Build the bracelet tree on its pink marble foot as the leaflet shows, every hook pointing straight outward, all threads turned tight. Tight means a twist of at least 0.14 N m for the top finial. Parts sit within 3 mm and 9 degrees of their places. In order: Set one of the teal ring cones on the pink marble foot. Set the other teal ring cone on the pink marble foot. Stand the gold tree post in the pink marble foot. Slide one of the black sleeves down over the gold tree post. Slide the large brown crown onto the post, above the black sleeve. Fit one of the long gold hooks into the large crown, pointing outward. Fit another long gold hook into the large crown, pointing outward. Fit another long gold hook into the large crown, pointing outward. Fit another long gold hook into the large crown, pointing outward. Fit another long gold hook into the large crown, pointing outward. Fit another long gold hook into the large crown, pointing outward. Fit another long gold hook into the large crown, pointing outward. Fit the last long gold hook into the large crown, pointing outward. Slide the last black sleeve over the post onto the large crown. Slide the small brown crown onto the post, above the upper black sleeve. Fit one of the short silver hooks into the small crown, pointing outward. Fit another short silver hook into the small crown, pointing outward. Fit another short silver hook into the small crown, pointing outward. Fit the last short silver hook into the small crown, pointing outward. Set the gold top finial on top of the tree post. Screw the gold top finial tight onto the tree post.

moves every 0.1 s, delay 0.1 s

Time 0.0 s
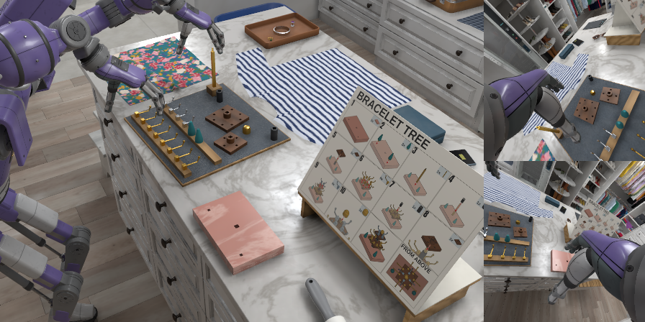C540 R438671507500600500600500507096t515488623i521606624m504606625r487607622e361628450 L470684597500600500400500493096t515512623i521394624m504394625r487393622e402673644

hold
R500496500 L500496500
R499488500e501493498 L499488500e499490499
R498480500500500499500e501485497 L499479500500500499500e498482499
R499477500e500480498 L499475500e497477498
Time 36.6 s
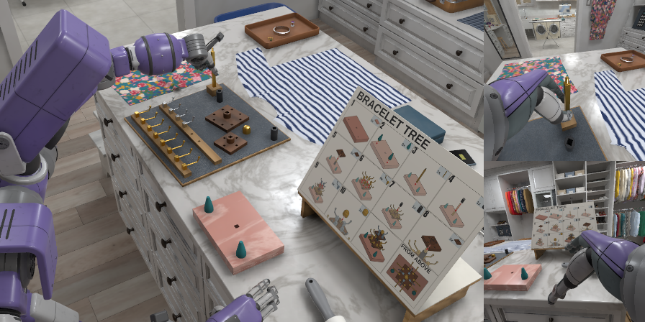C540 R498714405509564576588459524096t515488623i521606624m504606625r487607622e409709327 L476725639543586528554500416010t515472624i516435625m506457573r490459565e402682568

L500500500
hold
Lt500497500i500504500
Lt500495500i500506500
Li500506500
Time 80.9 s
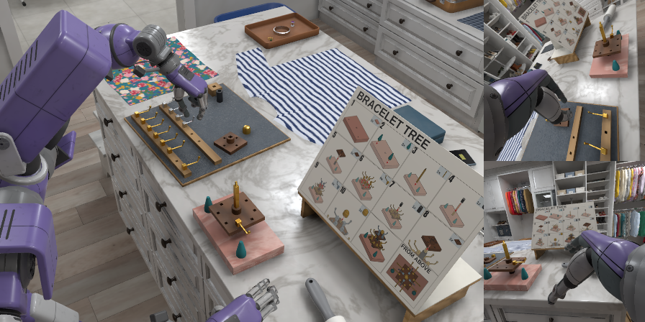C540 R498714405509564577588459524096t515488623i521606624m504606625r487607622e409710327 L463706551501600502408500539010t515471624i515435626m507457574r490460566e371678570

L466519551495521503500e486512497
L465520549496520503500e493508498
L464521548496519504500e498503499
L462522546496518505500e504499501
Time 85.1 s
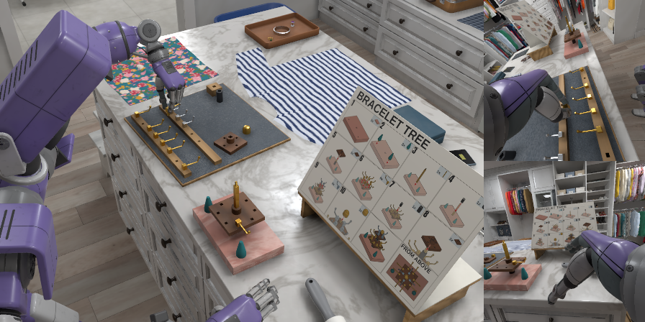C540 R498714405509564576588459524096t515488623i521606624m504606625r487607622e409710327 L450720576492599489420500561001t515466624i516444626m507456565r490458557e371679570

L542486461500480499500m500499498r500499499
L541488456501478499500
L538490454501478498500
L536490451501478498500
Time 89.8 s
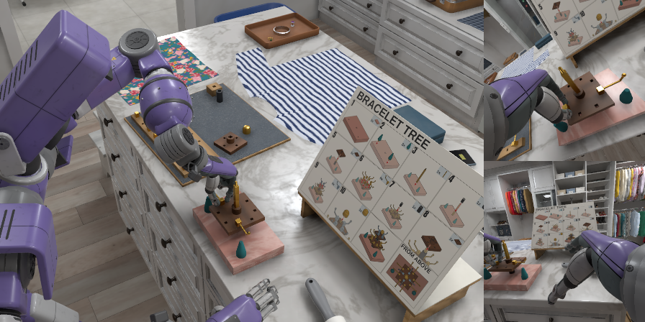C540 R498714405509564576588459524096t515488623i521606624m504606625r487607622e409710327 L488725485500600494415497447008t515471624i515439626m507455564r490458556e439656543

Lt500499500i500497500m499500507r500502506
Lt500499500m499500506r500501505
L500499500m500500505
L500497500
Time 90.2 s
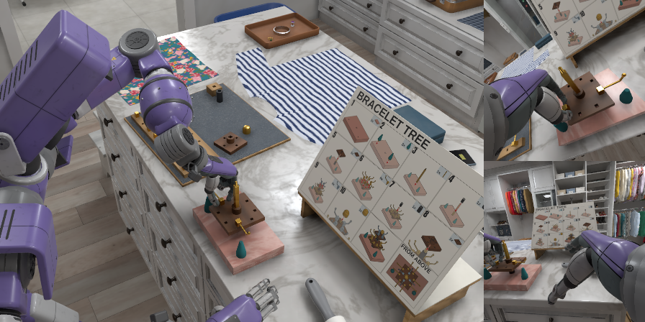C540 R498714405509564576588459524096t515488623i521606624m504606625r487607622e409710327 L488725485500600494415497447010t515471624i515435626m506457571r490460564e439656543

L500492500m500500502r500500501
L500485502499501500500m500500502
L500479516499506500500
L498476534500513499500e460495534
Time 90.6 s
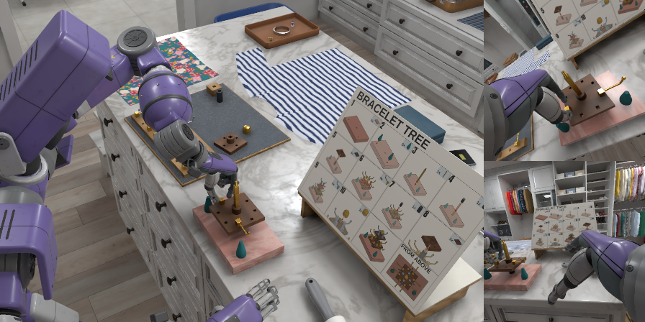C540 R498714405509564577588459524096t515488623i521606624m504606625r487607622e409710327 L488720486500600494414497449010t515471624i515435626m506457574r490460566e435655546

L492481549499518499500e443505544
L486489558499522499500e430519547
L482498561499525500500e425530541
L479502560498527500500e425535530
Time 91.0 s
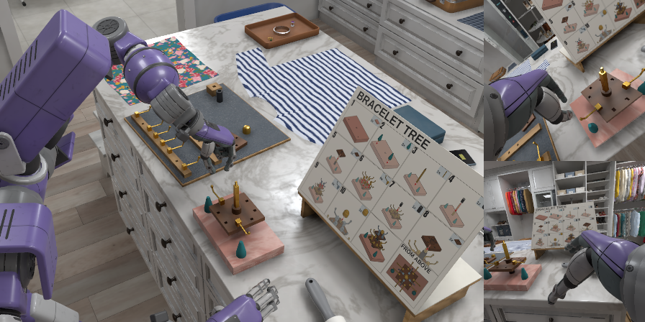C540 R498714405509564577588459524096t515488623i521606624m504606625r487607622e409710327 L484713508499600493403498475010t515471624i515435626m507457574r490460566e407661565

L476506559498528499500e430535518
L474508558498530499500
L471509556498531500500
L470511554499530500500
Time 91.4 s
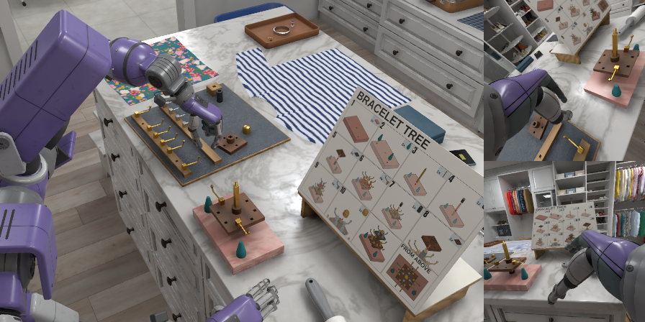C540 R498714405509564577588459524096t515488623i521606624m504606625r487607622e409710327 L473716533496599490402498517010t515471624i515435626m507457574r490460566e380675571

L468513551499529500500
L465514550498530500500
L463514547498528501500
L461515545499526501500
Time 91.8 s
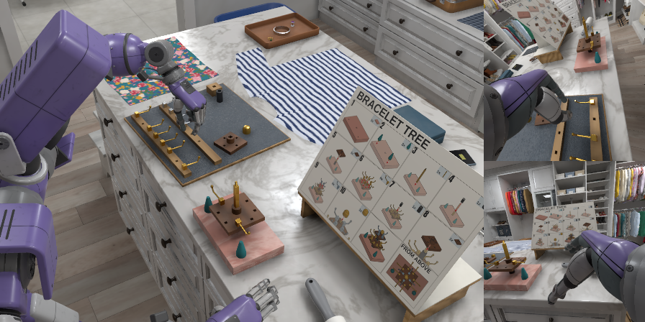C540 R498714405509564577588459524096t515488623i521606624m504606625r487607622e409710327 L459721556492599489418500557010t515471624i515435626m507457574r490460566e371679570

L459517540500524501500
L459518533500520502500e496505498
L467517522500515502500e496508498
L479512509500509501500e495505499
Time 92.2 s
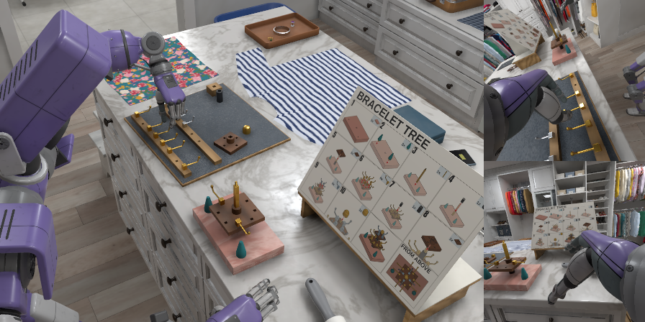C540 R498714405509564577588459524096t515488623i521606624m504606625r487607622e409710327 L441729572488599490439501580010t515471624i515435626m507457574r490460566e368682569

L489507503501505501500
hold
hold
L501500499500500501500
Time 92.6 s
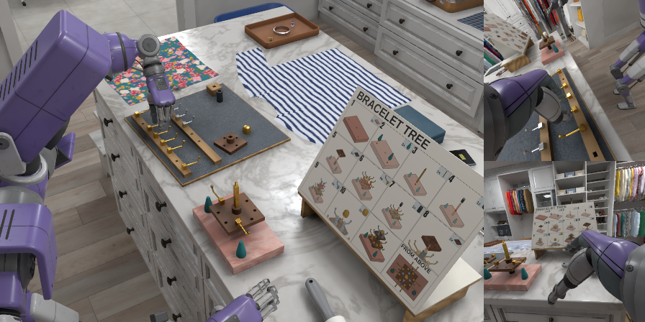C540 R498714405509564577588459524096t515488623i521606624m504606625r487607622e409710327 L437731574488599491445500583010t515471624i515435626m507457574r490460566e368682569

hold
L500500500
hold
hold
L499505499
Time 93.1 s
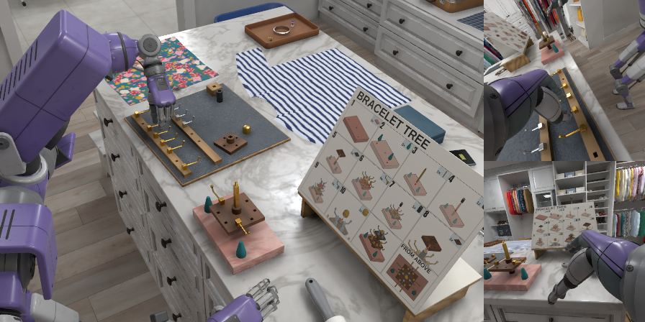C540 R498714405509564576588459524096t515488623i521606624m504606625r487607622e409710327 L437731574487599491445500583010t515471624i515435626m507457574r490460566e368682569

L497511498
L495515497
L495515497
L496512498
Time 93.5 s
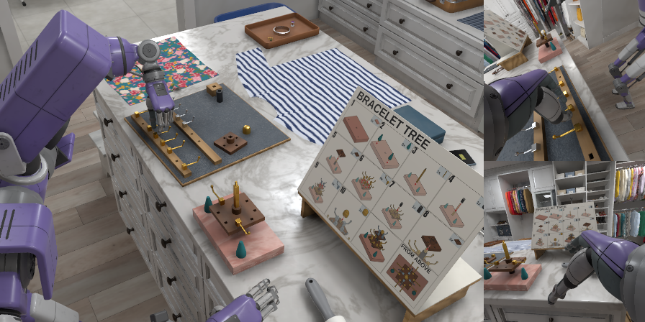C540 R498714405509564576588459524096t515488623i521606624m504606625r487607622e409710327 L436737573487599491445500583010t515471624i515435626m507457574r490460566e366683569

L497509498
hold
hold
L500500500
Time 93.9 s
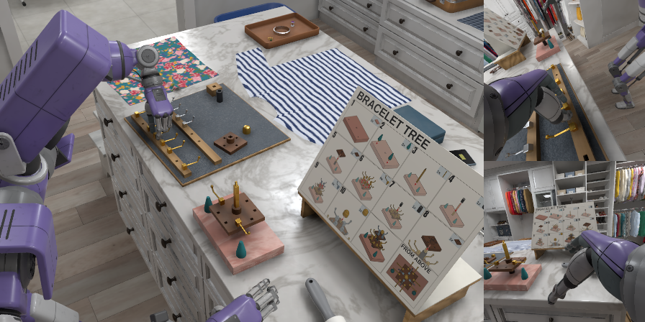C540 R498714405509564576588459524096t515488623i521606624m504606625r487607622e409710327 L435739572487599491445500583010t515471624i515435626m507457574r490460566e365683569

hold
Lt500498500i500503500
Lt500496500i500505500
Li500506500
Lt500497501i500506500
Lt500497501i501506500
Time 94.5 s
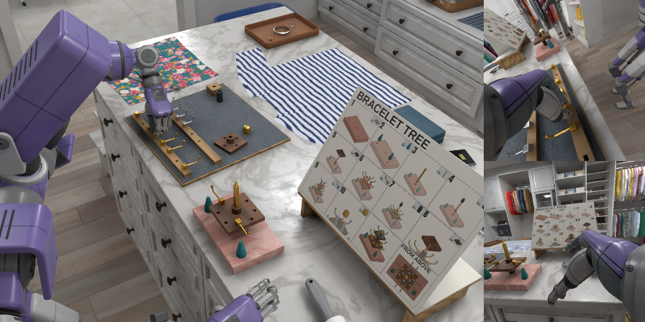C540 R498714405509564576588459524096t515488623i521606624m504606625r487607622e409710327 L435739572487599491445500583003t515467624i516441626m507457574r490460566e365683569

Lt500496500i500503500
Lt500498499i500503499
Lt500494498i501508497m500500499
Lt501490497i502512496m500500497r500499498
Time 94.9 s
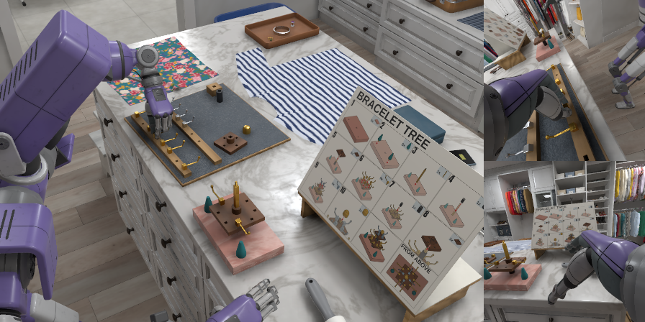C540 R498714405509564576588459524096t515488623i521606624m504606625r487607622e409710327 L435739572487599491445500583001t515466625i516442626m507457574r490460566e365683569

Lt501487496i502514495r500500497
L500498500m500500497r500500497
L500491500m500500497r500500497
L501482498m500500497r500500497
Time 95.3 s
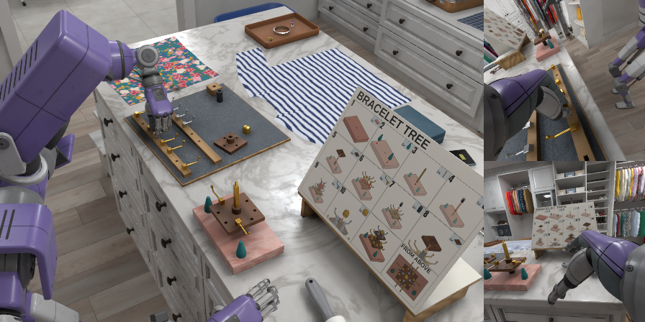C540 R498714405509564576588459524096t515488623i521606624m504606625r487607622e409710327 L435738572487599491444500583000t515465624i516443626m507456570r490460562e365683568

L509473489m500500497r500500497
L518468478501501500500
L527469467m500500497r500499497
L533473460501501499500
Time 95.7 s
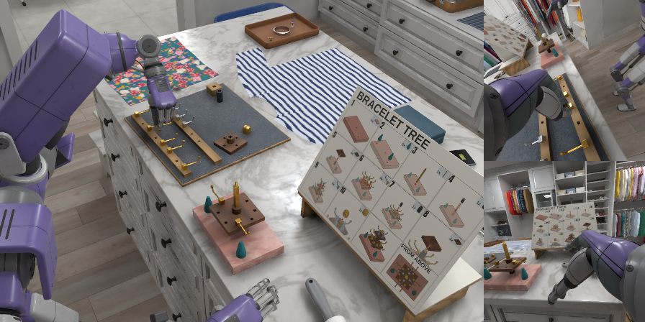C540 R498714405509564576588459524096t515488623i521606624m504606625r487607622e409710327 L442725563487599493445499584000t515465624i516443626m507456567r490459559e368681569

L536478456m500500497r500499498
L536482456500501499500
L537485454500501499500m500499498r500499499
L538487453501501498500
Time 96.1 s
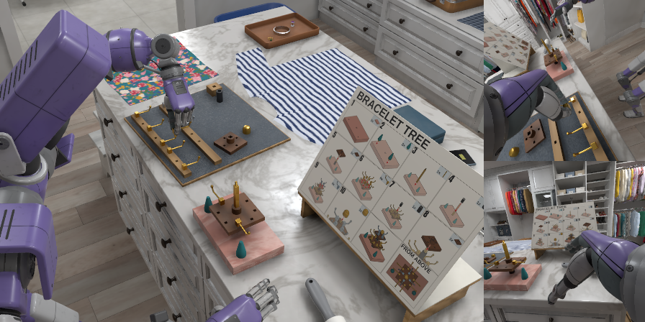C540 R498714405509564576588459524096t515488623i521606624m504606625r487607622e409710327 L458716544488599494447498585001t515465624i516443626m507456564r490458557e381675571

Re500500500 L538489454e538479498
L539490452500501499500
L538492454501501498500
L538495454501501498500
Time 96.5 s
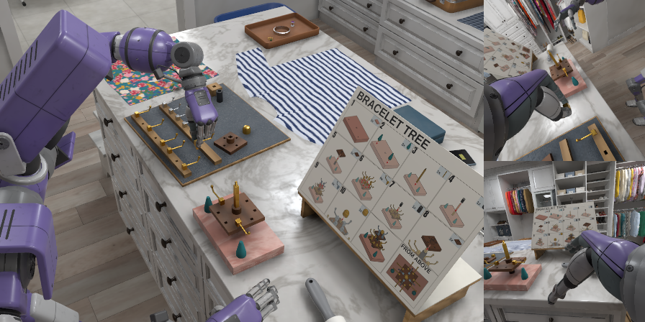C540 R498714405509564576588459524096t515488623i521606624m504606625r487607622e409710327 L474712523489599496448498585001t515465624i516443626m507455563r490458556e399666568

L538496454e547483483
L539498453500501498500e547484479
L538502454e545487476
L537506455501501499500e545491472
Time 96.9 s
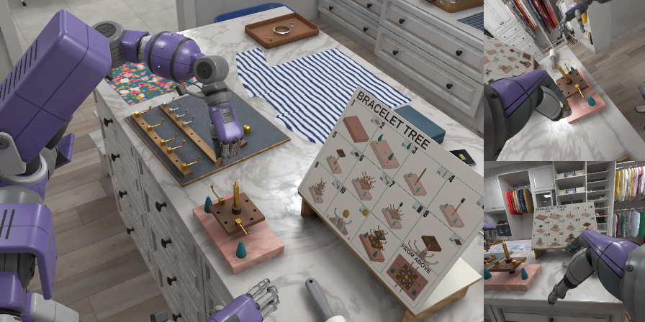C540 R498714405509564576588459524096t515488623i521606624m504606625r487607622e409710327 L491711502491600497449498586001t515465624i516443626m507455563r490458556e420659559

L534512460e540498473
L528518468500500498500e532503477
L517519481500500498500
L507517494
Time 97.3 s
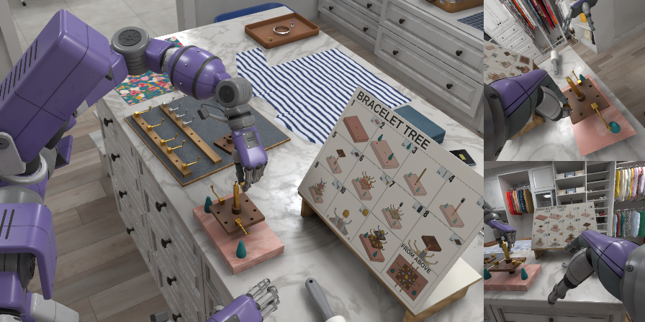C540 R499714405509564576588459524096t515488623i521606624m504606625r487607622e409710327 L502718488491600498450497587001t515465624i516443626m507455563r490458556e434659549

L502510501
L500503502
L500500501
hold
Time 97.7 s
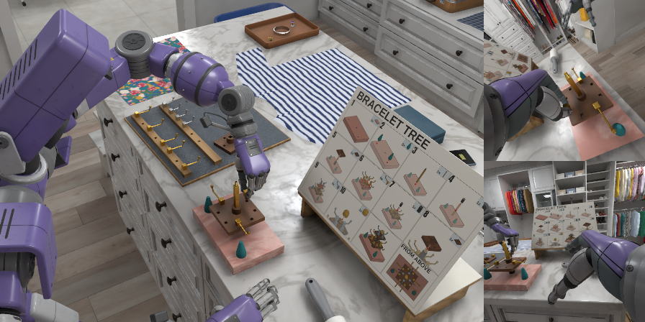C540 R498714405509564576588459524096t515488623i521606624m504606625r487607622e409710327 L502720488492600498450498587001t515465624i516443626m507455563r490458556e434661549

hold
L500501500
L500502500501499500500
L501503500502499500500t502488496m500500499r500499499
L501502500502499501500
L500502500
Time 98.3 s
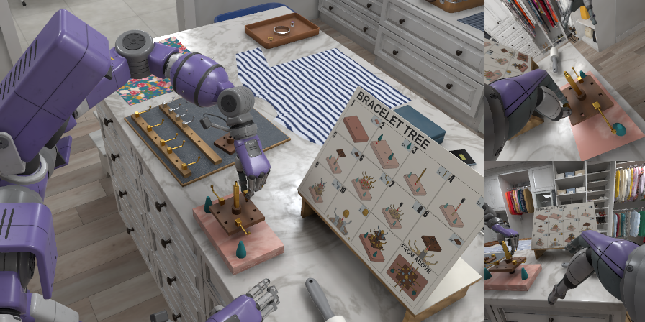C540 R498714405509564576588459524096t515488623i521606624m504606625r487607622e409710327 L503721488492600500449496586001t515465624i516443626m507455563r490457556e435660548

L500503500
L500504500
L500504500
L500503500
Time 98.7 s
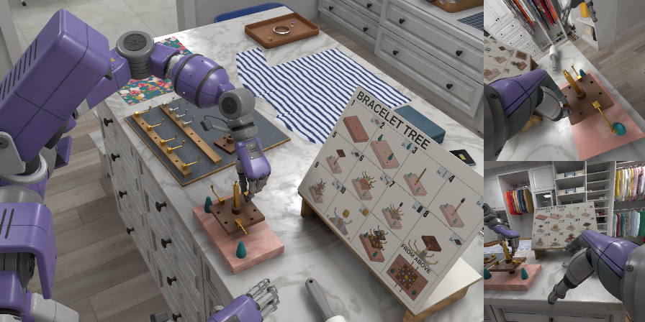C540 R498714405509564576588459524096t515488623i521606624m504606625r487607622e409710327 L503723488491600500449495586001t515465624i516443626m507455563r490457555e435661548

L500503500
L500503500500499500500
L500504500
hold
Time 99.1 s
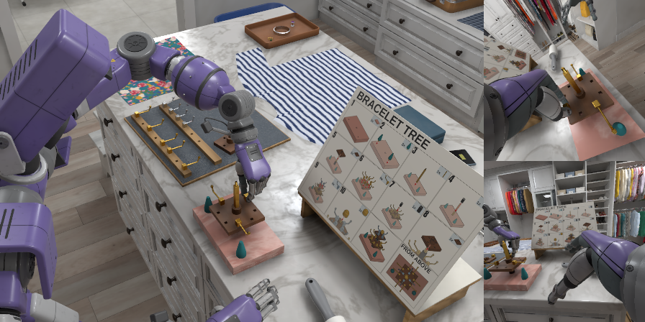C540 R498714405509564576588459524096t515488623i521606624m504606625r487607622e409710327 L503724488491600500448495585001t515465624i516443626m507455563r490457555e435662548

hold
hold
Lt501494498i501507498
Lt499500500i500501500
Lt500501500i500499500
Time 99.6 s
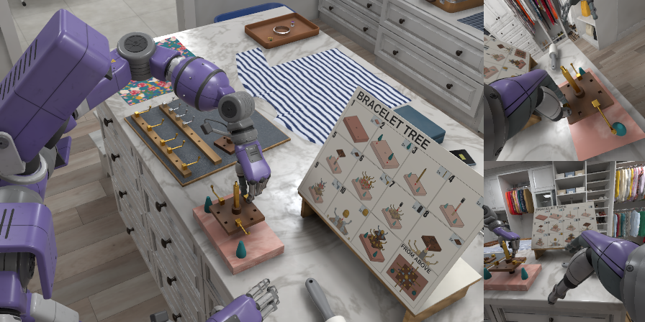C540 R498714405509564576588459524096t515488623i521606624m504606625r487607622e409710327 L503725488491600500448495585002t515465624i516443626m507455563r490457555e435662548

Lt500501500i500499500
Lt501502500i500498500
Lt501502500i500497500
Lt500505500i499494499m500501504r500502504
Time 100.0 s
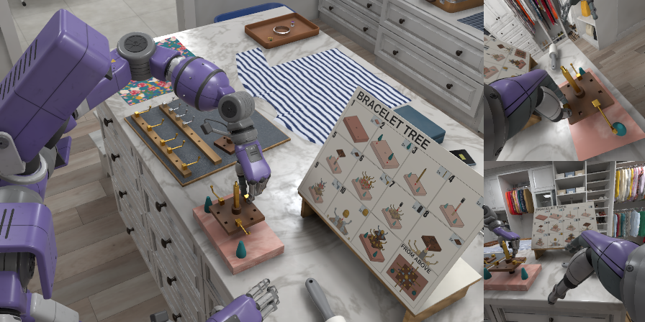C540 R498714405509564576588459524096t515488623i521606624m504606625r487607622e409710327 L503724488491600500448495585005t515468624i516441626m507455562r490457555e435662548

Lt500503500r500503506
Lm500501508r500503507
Li500499500r500501506
Lm499499504r500500504
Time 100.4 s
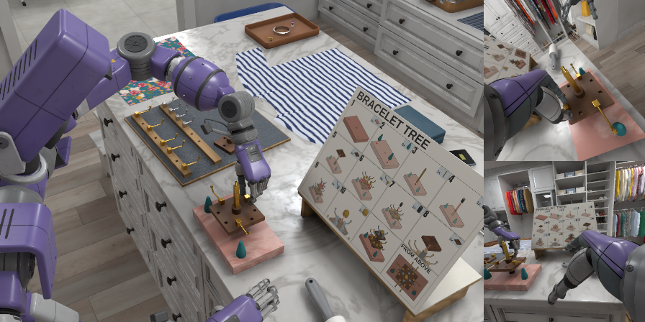C540 R498714405509564576588459524096t515488623i521606624m504606625r487607622e409710327 L503724488491600500448495585010t515471624i515435625m507457569r490460562e435662548

L500499501m499500502
L500494501500499500500m500500502r500500501
L500487501500498500500m500500502r500500501
L497485510501492499500m500500502
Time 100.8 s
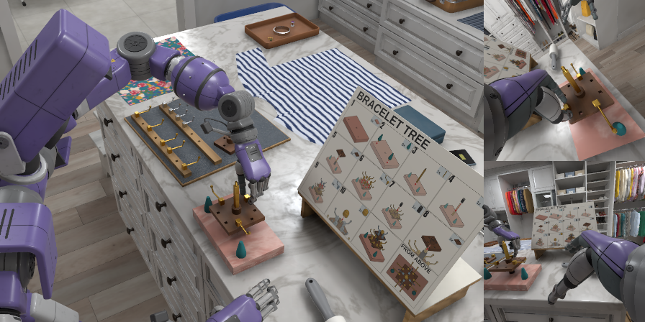C540 R498714405509564576588459524096t515488623i521606624m504606625r487607622e409710327 L503723488491600500447495585011t515471624i515435625m506457572r490460565e435660548

L491488527502481497500e472482517
L484492537503472497500e462484523
L480496539504468497500e458496526
L479499535504467497500e463507523
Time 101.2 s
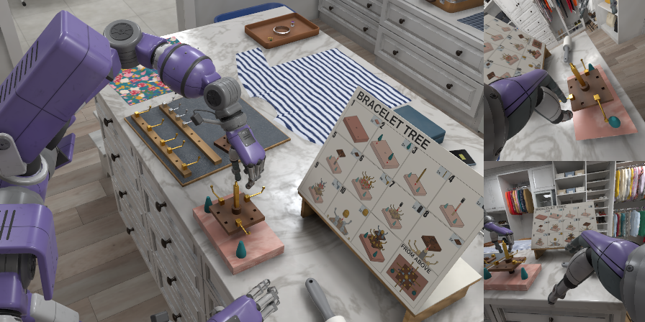C540 R498714405509564577588459524096t515488623i521606624m504606625r487607622e409710327 L498718500495600501424495564010t515471624i515435625m506457574r490460566e420656557

L479502533505465497500e466511520
L481500530505465497500e474511514
L480502529506464498500e482509509
L480503527506464499500
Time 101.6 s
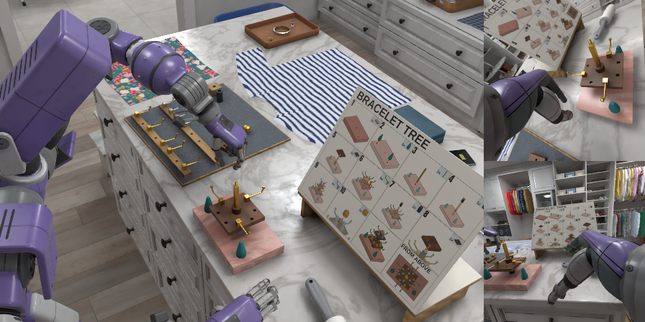C540 R498714405509564577588459524096t515488623i521606624m504606625r487607622e409710327 L489718514498600506402497517010t515471624i515435625m506457574r490460566e408660564

L480503525506465500500
L480503525506465501500
L480504525506465502500
L480505524506465504500e511494495
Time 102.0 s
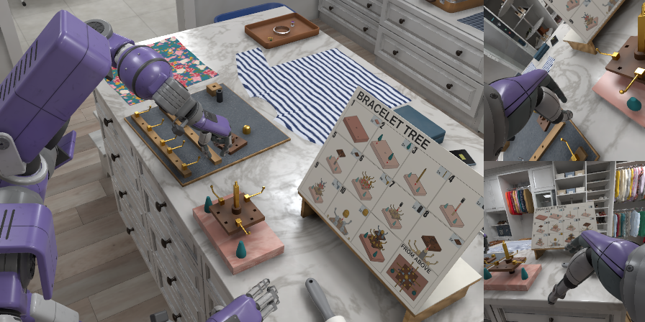C540 R498714405509564577588459524096t515488623i521606624m504606625r487607622e409710327 L480720526494599512406498465010t515471624i515435625m506457574r490460566e407661565

L479505523506465505500e513493494
L478504523506465505500e512494494
L478505522505466505500e511498495
L477505523504465505500e508500497
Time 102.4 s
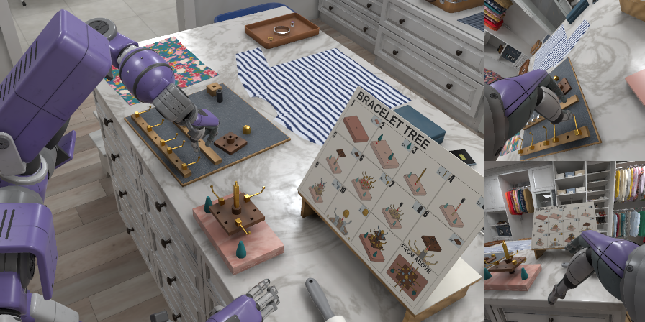C540 R498714405509564576588459524096t515488623i521606624m504606625r487607622e409710327 L471722536482598513436498423010t515471624i515435625m506457574r490460566e411659563

L476506523503465506500e505499498
L475507523502465507500e502498499
L474506523502465507500
L471507524501465507500
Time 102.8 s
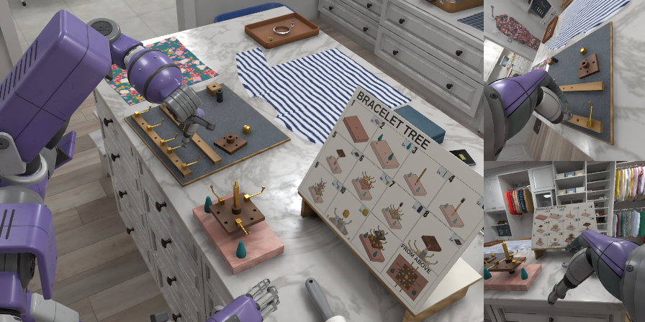C540 R498714405509564577588459524096t515488623i521606624m504606625r487607622e409710327 L460724546470595503484498401010t515471624i515435625m506457574r490460566e411660563

L468509524500466507500e488508506
L467509524500467506500e484503506
L466510523499469505500e481502506
L471511518499475504500e481503506
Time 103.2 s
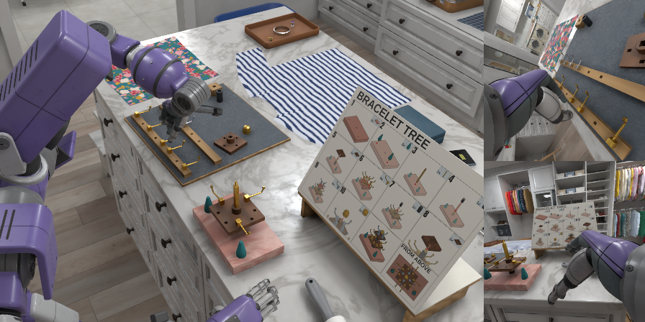C540 R498714405509564577588459524096t515488623i521606624m504606625r487607622e409710327 L445728556464592486535499406010t515471624i515435625m506457574r490460566e404662566

L479511512499483503500e488505504
L489508506500491502500e495505502
L496504502
hold
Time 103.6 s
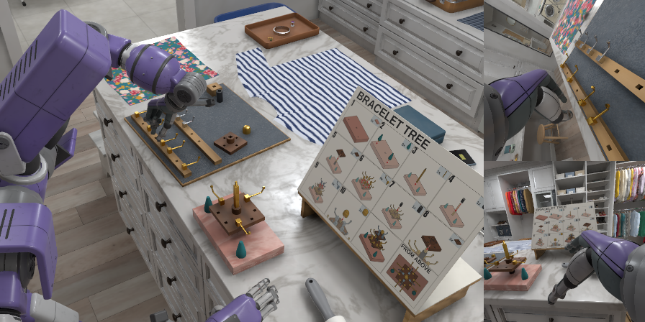C540 R498714405509564577588459524096t515488623i521606624m504606625r487607622e409710327 L438732561465591477556500417010t515471624i515435625m506457574r490460566e400664568

hold
hold
L500500500
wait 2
L503504502
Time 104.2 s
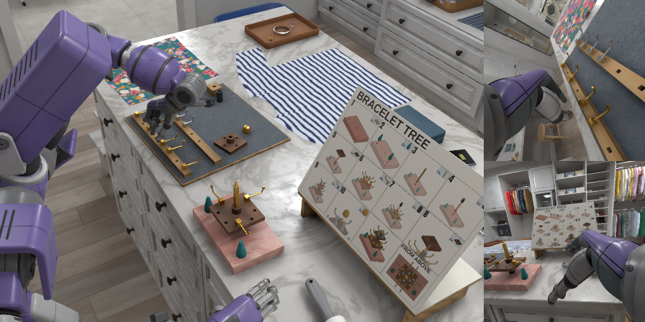C540 R498714405509564576588459524096t515488623i521606624m504606625r487607622e409710327 L437732561465591477555500417010t515471624i515435625m506457574r490460566e400664568

L506509503
L507513504500501501500e509506499
L507514505
L506512504
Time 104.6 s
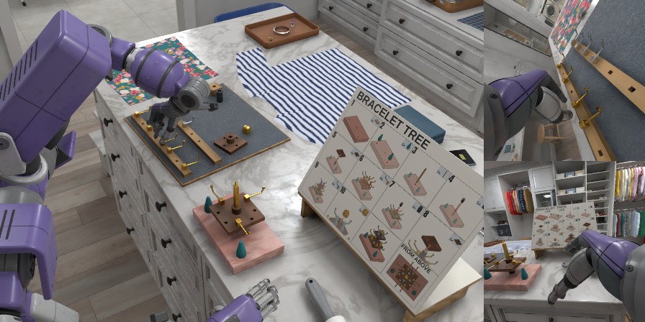C540 R498714405509564576588459524096t515488623i521606624m504606625r487607622e409710327 L440737562464590477555501416010t515471624i515435625m506457574r490460566e404666567

L504508503
L502504501500500499500
hold
L500500500
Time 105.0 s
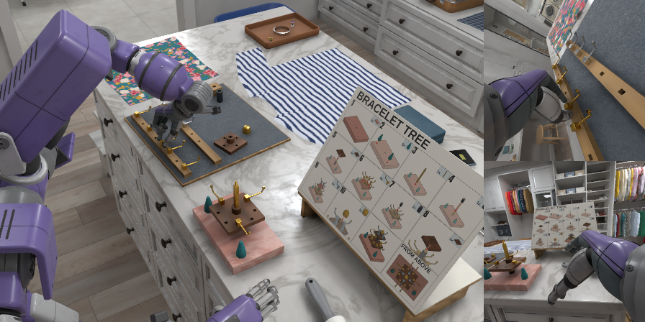C540 R498714405509564576588459524096t515488623i521606624m504606625r487607622e409710327 L441739563464591477555500416010t515471624i515435625m506457574r490460566e405666567

hold
Lt500497500i500502500
Lt500495500i500504500
Lt500495500i500505500
Lt500495500i501505500
Lt500495500i501505500
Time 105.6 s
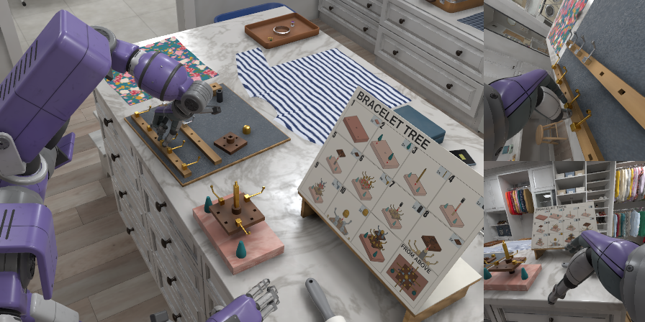C540 R498714405509564576588459524096t515488623i521606624m504606625r487607622e409710327 L441739563465591477555500416003t515466625i515439625m506457574r490460566e405666567

Lt500495500i501505500
Lt500497499i500503499
Lt501493497i501507497m500500498r500500498
Lt501489496i501511496m500500497r500500497
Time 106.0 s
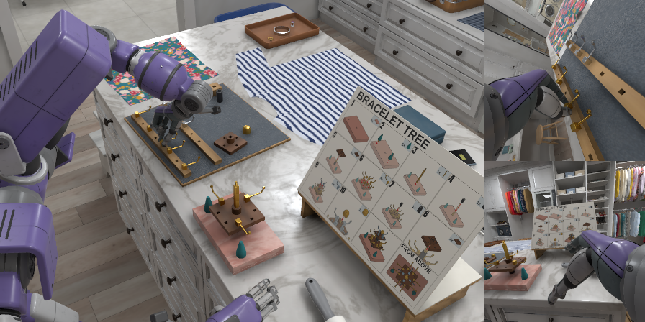C540 R498714405509564577588459524096t515488623i521606624m504606625r487607622e409710327 L441739563465591477555500416001t515465625i516441626m506457574r490460566e405666567

Lt501489496m500500497r500500497
L500499500t501489496i502511496m500500497r500500497
L501491500500502500500m500500497r500500497
L503481498500505500500m500500497r500500497
